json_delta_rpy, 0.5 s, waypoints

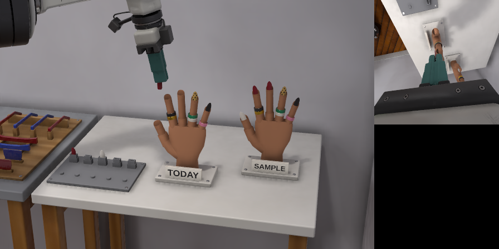R 890 -45 252, 7 -18 -98, 100 8 6, 2. Base. Camera -385 -508 711, 88 27 -39, 30 -95 0

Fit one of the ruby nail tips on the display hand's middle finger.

{"arm": {"position": {"x": 0.8, "y": -47.3, "z": 8.8}, "rotation": {"roll": -0.3, "pitch": -0.9, "yaw": 0.0}, "grip": 0.00}, "base": {"forward": 0.1, "left": 0.0, "turn_left": 0.0}}
